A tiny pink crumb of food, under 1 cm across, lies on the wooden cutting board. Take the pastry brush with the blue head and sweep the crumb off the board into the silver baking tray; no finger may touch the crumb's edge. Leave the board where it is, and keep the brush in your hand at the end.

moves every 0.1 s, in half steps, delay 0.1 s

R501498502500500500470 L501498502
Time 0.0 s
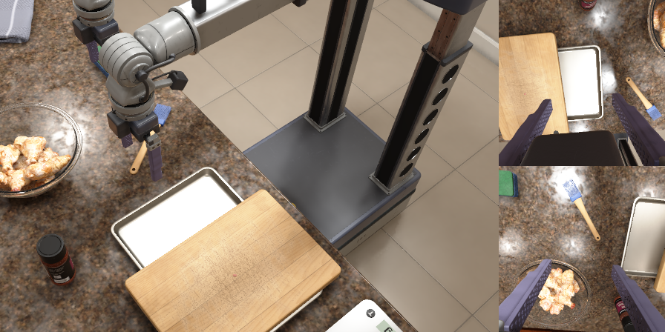C555 R438724461500600500564500423080e455661480 L460724410500600500436500577080e480661426

R504498502497518502500 L526498507500502500500
R507498502495548507500 L564498516500504503500
R511496504495568509500 L594496522498506504500
R512496506496574511500 L604496525498506504500
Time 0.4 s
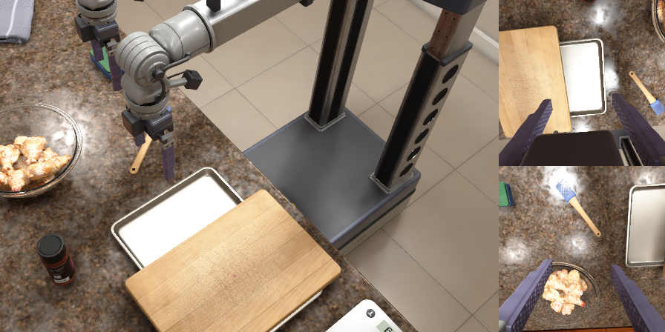C555 R439724461496600498541500409069e458661482 L471724412498600500438499578080e491661429

R511496507497574512500 L604496525500506503500
R508496507499576511500 L601498525500506503500
R509496508500576513500 L600498523498504501500
R509494508502576512500 L600498523498504501500
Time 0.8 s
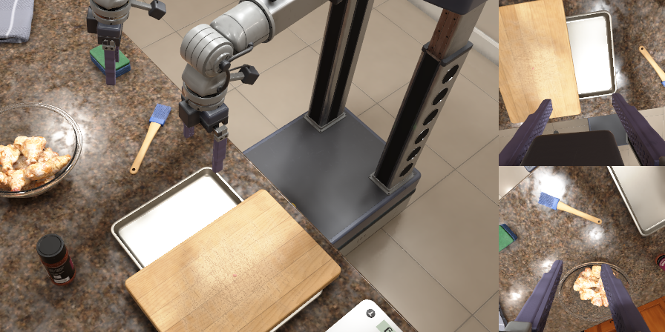C555 R441724462487599502488500401050e464661481 L492724417496600499441499581080e512661435

R512494508504576512500 L601498522498504501500
R512492508504576512500 L601496522498502501500
R513492510506574511500 L601498522498500501500
R511492511507574509500 L600498523497500502500
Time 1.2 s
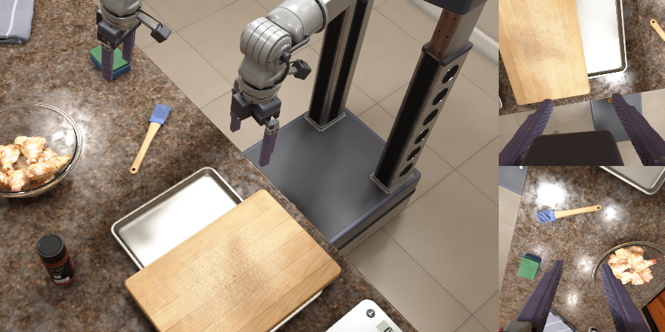C555 R444722464483598513440500420050e468661477 L513724421495600498442499582080e532661442

R513492510509574508500 L601498522
R513492510508574507500 L600498520498500501500
R516492510509574505500 L602498519498498501500
R516490510511574504500 L600498520497496502500
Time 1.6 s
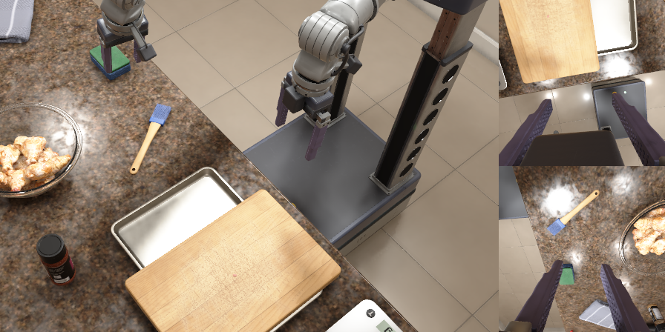C555 R446721466489596527408500461050e467661470 L533724425493600497442499582080e551661448

R517490509512574503500 L602498519497494502500
R517490509511574501500 L600498517497494500500
R516490508510566500500 L588498515497494500500
R512492506509554498500 L572498514497494500500
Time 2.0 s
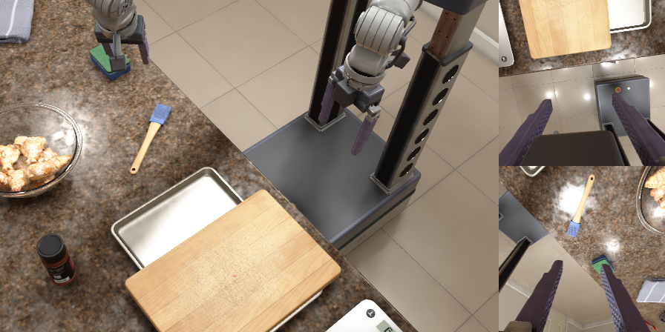C555 R450720467504593536401500511050e461661465 L553724428492599494439499579080e569661455

R508494504506534498500 L546498510
R504496502503516500500 L519498505
hold
hold
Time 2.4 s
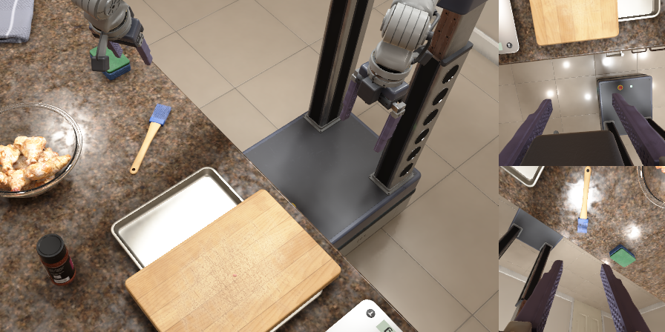C555 R451719467510592538404500527050e459661464 L559724429492599494438500578080e574661457

hold
hold
hold
R500498503
L500498503
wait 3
R498500501 L501500502
R498508501e498510501 L501506502e502510499
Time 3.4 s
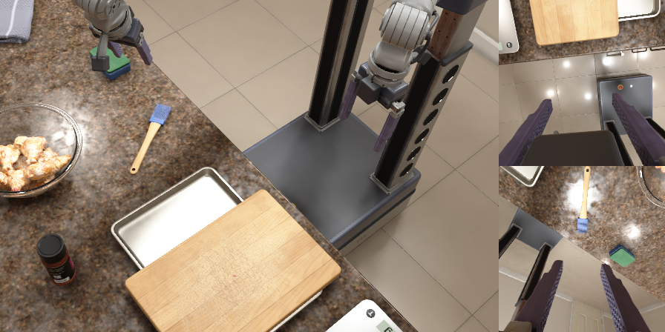C555 R451719467510592538404500526050e459661464 L559724429492599494438500578080e574661457

R500516503e498518501 L500516500e500518500
R500528503e498530501 L498526501e500530500
R500536503e498538501 L498536501e500538500
R500544500e498544501 L500544503e500544500
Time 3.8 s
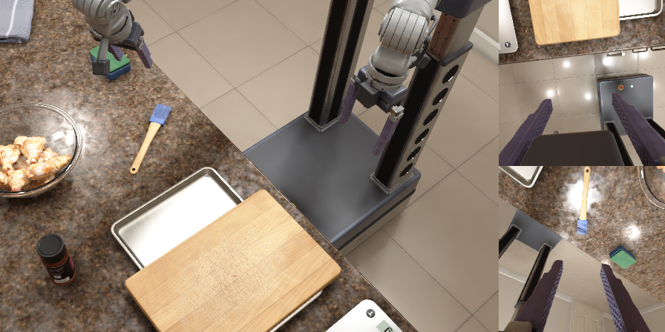C555 R451722468510592538404500526050e459664465 L559727429492599494438500578080e574664457

R500552500e501546504 L501552502e499546498
R500560500e502548509 L501560502e499548498
R500558503e502546509 L500558500e498546497
R500554503e500546503 L498556501e499546498
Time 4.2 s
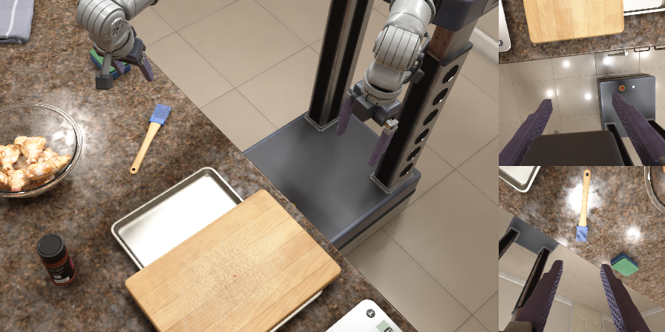C555 R451733467510593536404500526050e459676466 L559738429492600494438500578080e574676456

R501556502e498548501 L498558501e500548500
R500554500e498546501 L500558503e500546500
R501554502e498546501 L501556502e500546500
R500554503e498546501 L501556502e500546500
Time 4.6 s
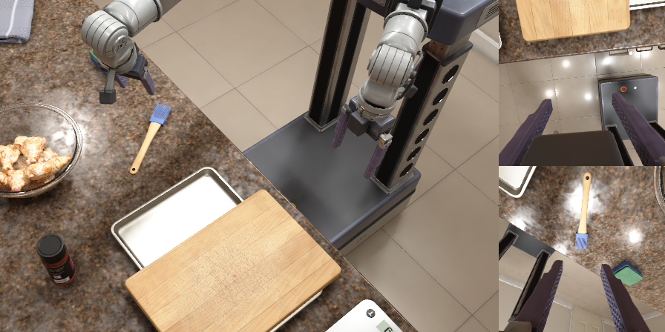C555 R451743467510593536404500526050e459687465 L559748429492600494438500578080e574687457

R500554503e498546501 L500556500e500546500
R500554500e498546501 L498556501e500546500
R500554500e500546500 L498556501e500546500
R500554500e500546500 L500556503e500546500
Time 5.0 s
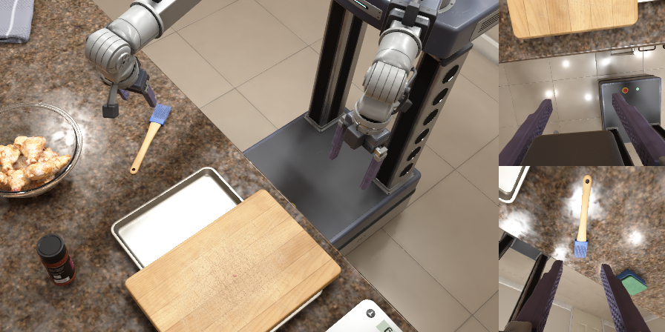C555 R451753467510593536404500526050e459697465 L559758429492600494438500578080e574697456

R500556503e500546503 L501560502e500546500
R500556503e500546503 L501558502e500546500
R500554500e498546501 L500556500e500546500
R500554500e500546500 L498558501e500546500
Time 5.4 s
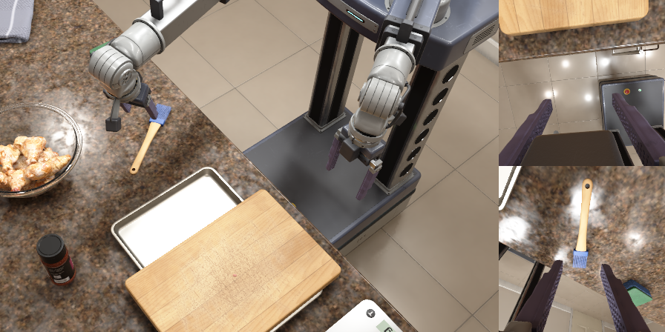C555 R451763468510593536404500526050e459707466 L559768429493600494438500578080e574707456

R500554500e498546501 L498558501e500546500
R500554503e498546501 L501556502e500546500
R500554503e498546501 L501556502e500546500
R501554502e498546501 L501556502e500546500
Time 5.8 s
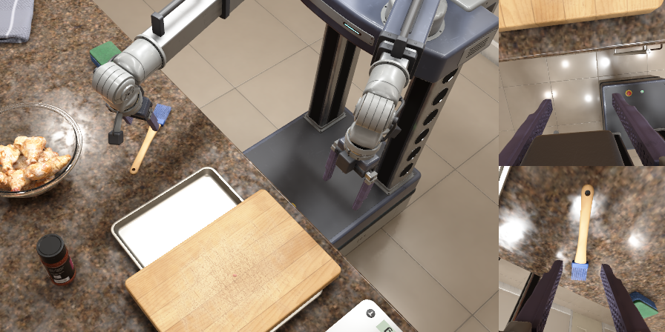C555 R451773468510593536404500526050e459717466 L559778429492600494438500578080e574717457

R500554500e500546500 L498556501e500546500
R500550500e499546498 L498552501e500546500
R498542501e497546492 L500544500e501546502
R500532500e496536495 L501534502e503536500
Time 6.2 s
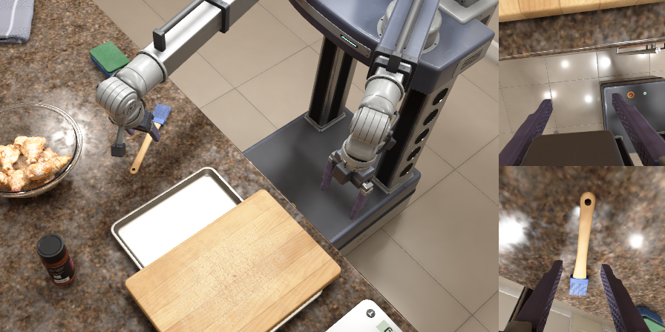C555 R451783467510592537404500526050e459726465 L559788429492600494438500578080e574726457

R501518502e499522498 L501520502e501522502
R501506502
hold
hold
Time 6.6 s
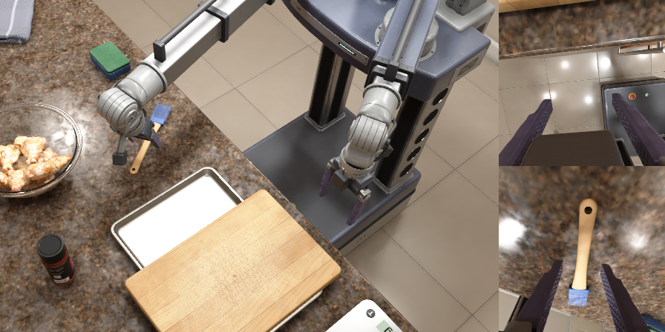C555 R451787468510592538404500526050e459729465 L559792430492599494438500578080e574729457

R498500501 L498500501
R498510501e497512500 L498510501e500512500
R498516501e497518500 L500516500e500518500
R501514502e500516500 L500514500e502516499
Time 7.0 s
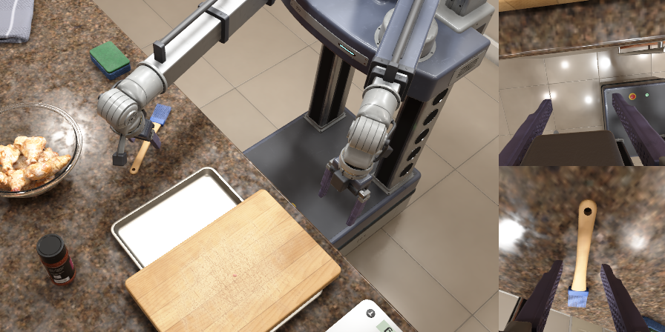C555 R451788468510592538404500526050e459730465 L559793430492599494438500578080e574730457

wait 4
R500498500500500500460
R498498501500500500460
R498498501500500500460
hold
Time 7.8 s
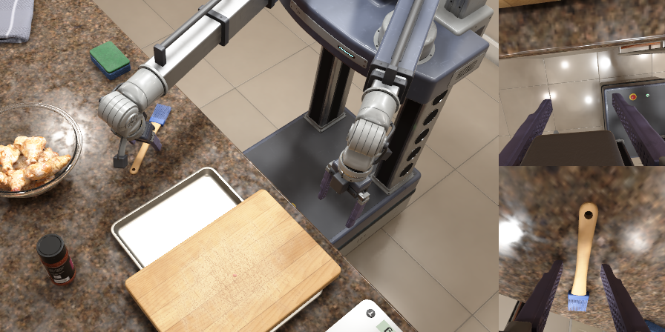C555 R451790468510592538404500526050e459732465 L559794429492599494438500578080e574732457

hold
R501498502500500500460
hold
hold
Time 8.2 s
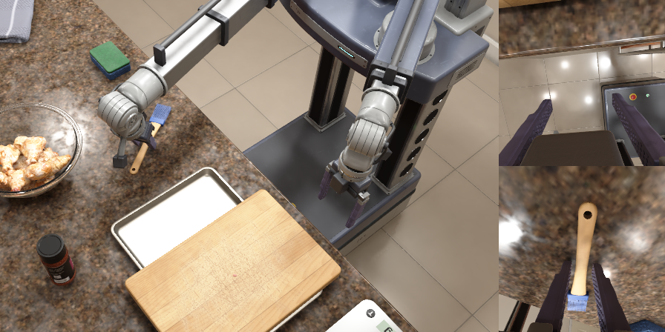C555 R451790468510592538404500526018e459732465 L559794429492599494438500578080e574732457

hold
hold
R500498500500498503500
R501496494505488519500
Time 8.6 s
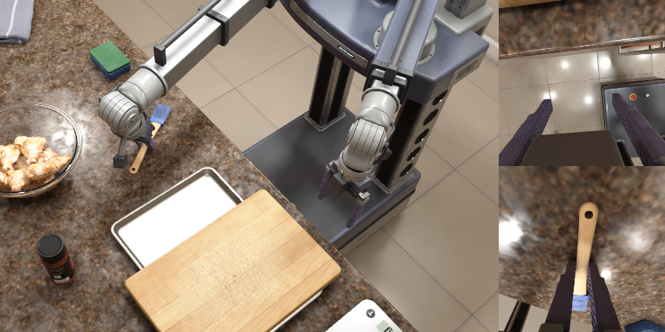C555 R451790468510592538404499526015e459732464 L559794429492599494438500578080e574732457

R503490488510478538500
R506482482508470549500
R508476478503466552500
R512470473497462548500
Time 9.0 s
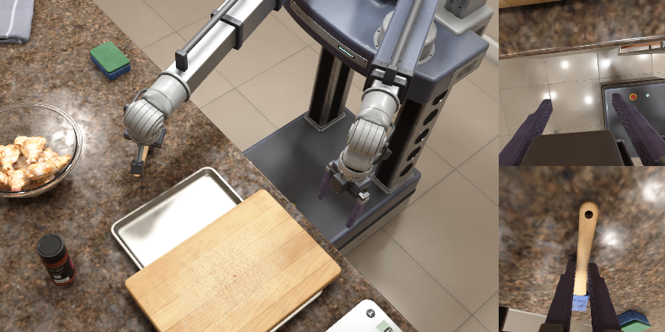C555 R452787465479588542404473510015e480732461 L559794429492599494438500578080e574732457

R516468469492460545500
R518466465487458541500
R520466461481456538500
R521468455478454530500
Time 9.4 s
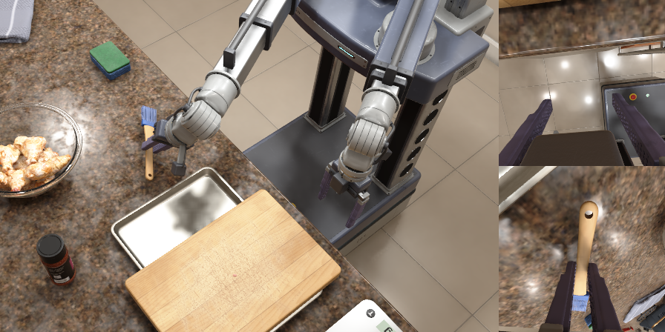C555 R455781458443579525418445487015e502732467 L559794429492599494438500578080e574732457

R524468453473450524500
R526470452469450519500
R527470450464450513500
R530472451462452507500
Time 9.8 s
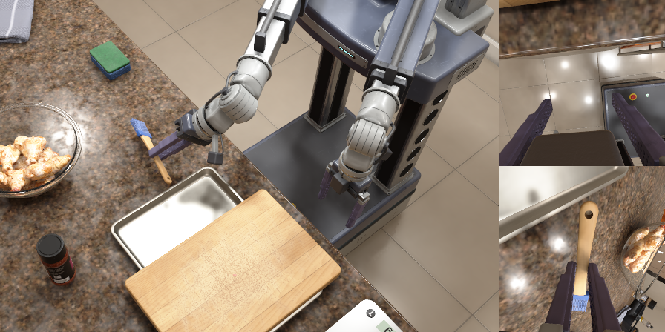C555 R460775448429569488435428474015e513732481 L559794429492599494438500578080e574732457

R533470451461452503500
R540468451460454498500
R545464447459454494500
R550458440459454489500
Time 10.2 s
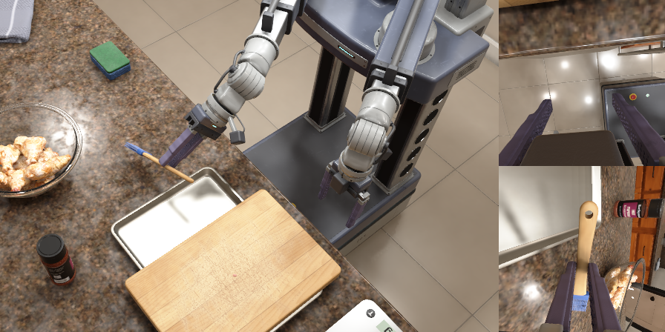C555 R468769437439560448444421475015e514732495 L559794429492599494438500578080e574732457

R552452436459458487500
R552448433459462484500
R549444433459466481500
R549446430462470474500
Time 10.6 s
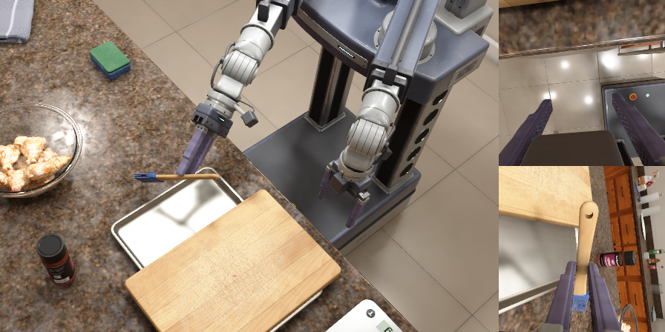C555 R479760424464545418443420481015e510732498 L559794429492599494438500578080e574732457

R549448430465474469500
R551450429467474462500
R555454428474470454500
R556458425479466448500
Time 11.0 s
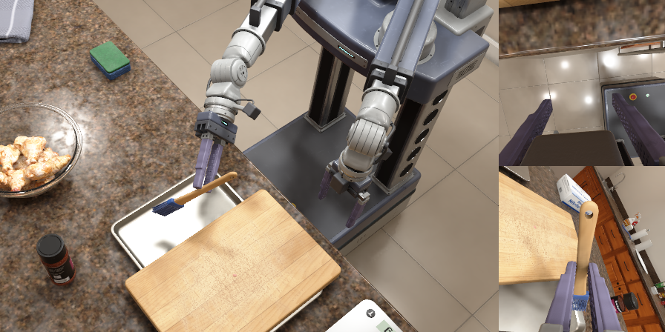C555 R489751410489530405428432487015e504732491 L559794429492599494438500578080e574732457

R548466429486462447500
R540474435495460448500
R534486443506458449500
R530496448514458453500
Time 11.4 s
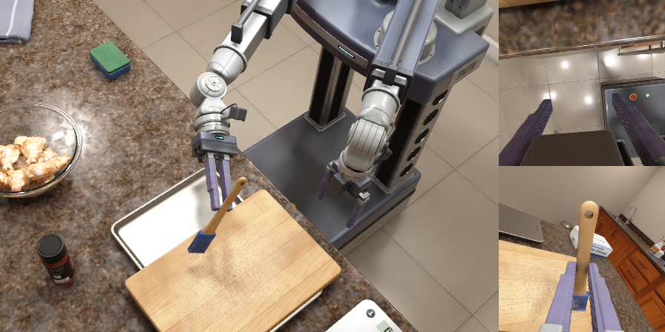C555 R498745395524521405413460470015e492732475 L559794429492599494438500578080e574732457

R527504450522456457500
R521508455526460462500
R515510465525468473500
R513508477518478484500
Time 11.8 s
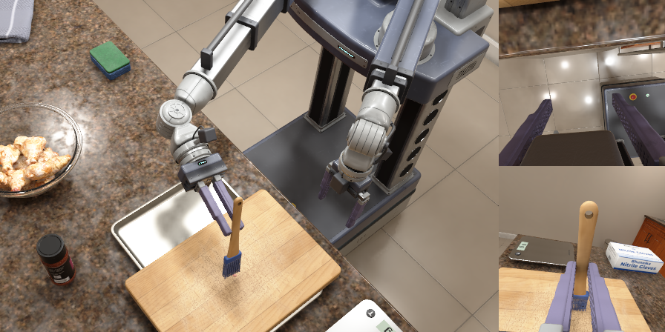C555 R503746386553522418418489444015e481732460 L559794429492599494438500578080e574732457

hold
hold
R500498503500500500500
hold
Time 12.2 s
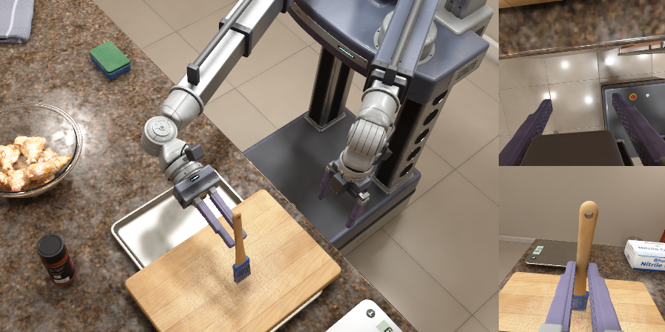C555 R505747383562524426423500436015e477732452 L559794429492599494438500578080e574732457

hold
R500500500
R500504497501500502500
R501508494504500502500
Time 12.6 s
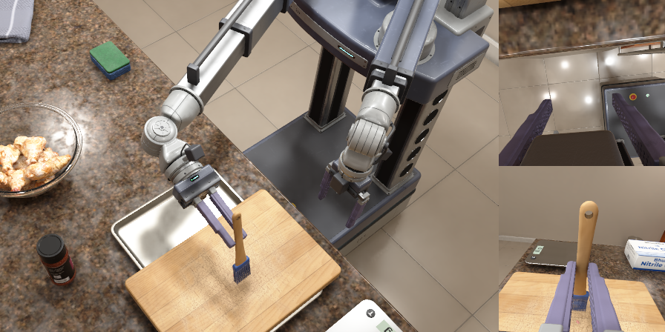C555 R505748383562525426423500436015e477732452 L559794429492599494438500578080e574732457

R501510494505500503500
R501510494
R502508496504500505500
R502510496504500505500
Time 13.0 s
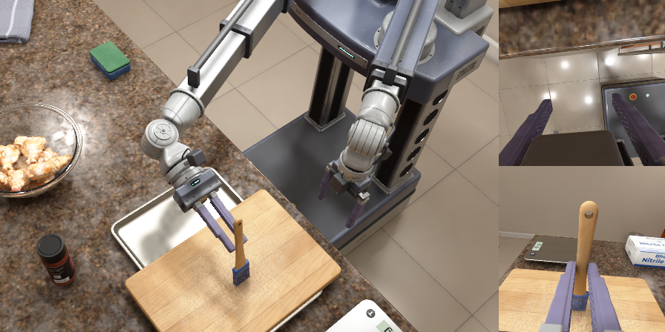C555 R505750382562528427423500436015e477732450 L559794429492599494438500578080e574732457

R503510498505500503500
R500498503500500500500
R497500502
hold
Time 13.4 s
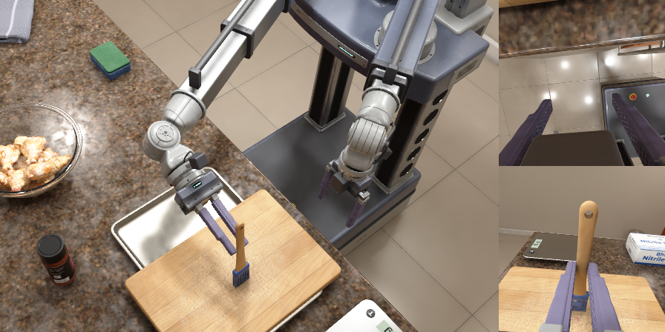C555 R505751381561530427423500436015e478732450 L559794429492599494438500578080e574732457

hold
hold
hold
R488500514
R475500527
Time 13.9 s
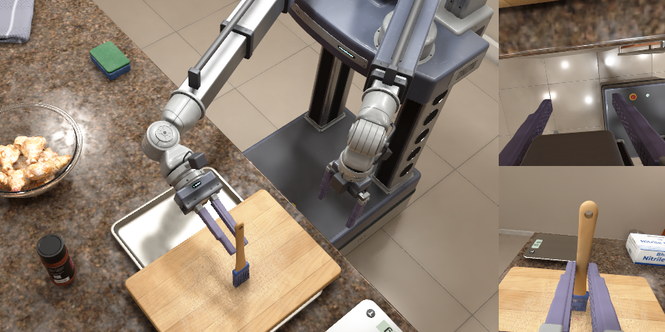C555 R505751381562530427424500436015e477732450 L559794429492599494438500578080e574732457

R465500540
R462500548
R459500551
R458500554
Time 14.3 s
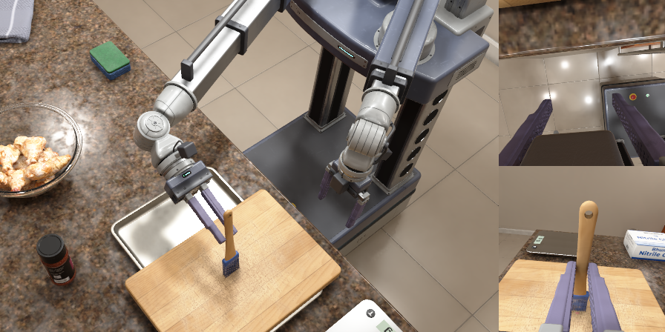C555 R498751389561530427423500436015e471732458 L559794429492599494438500578080e574732457

R457500552
R459500551
R460500547
R467500542
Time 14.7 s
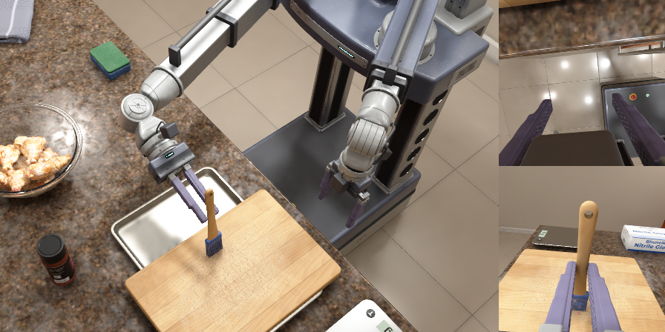C555 R489751400561530427423500436015e464732467 L559794429492599494438500578080e574732457

R468500540
R470500539
R467500539
R469498538
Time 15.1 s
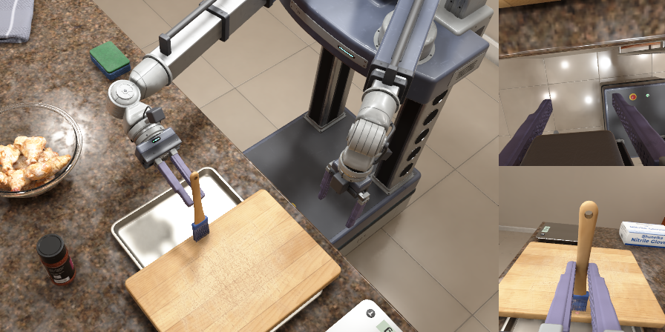C555 R484751407561530427423500436015e460732473 L559794429492599494438500578080e574732457

R470490539498500497500
R473478540493500495500
R477466539488500492500
R482460535486500488500
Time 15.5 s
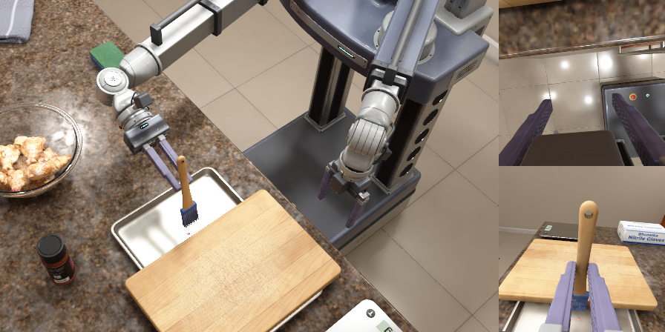C555 R477749414562527426423500436015e455732480 L559794429492599494438500578080e574732457

R490472523
hold
hold
R500496500
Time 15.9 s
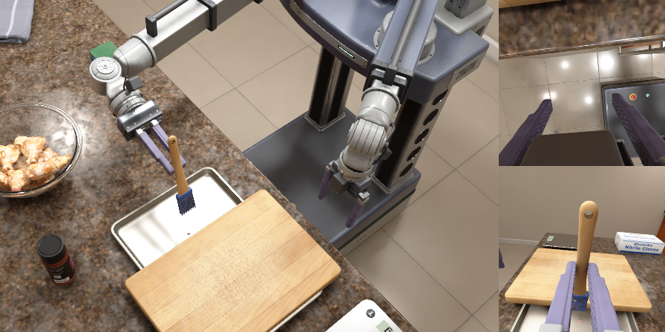C555 R475744419563519425423500436015e452732485 L559794429492599494438500578080e574732457

hold
R498498501500500500500
hold
hold
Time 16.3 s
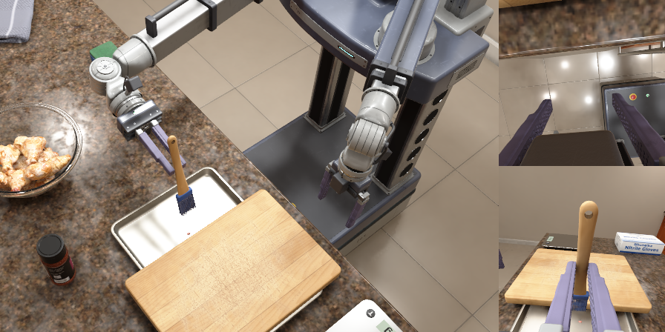C555 R475744419563519425423500436015e452732485 L559794429492599494438500578080e574732457

R501496502
hold
hold
hold
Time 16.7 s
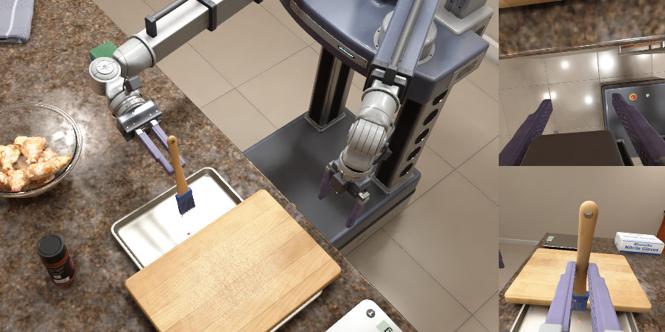C555 R475744419563519425423500436015e452732485 L559794429492599494438500578080e574732457

done
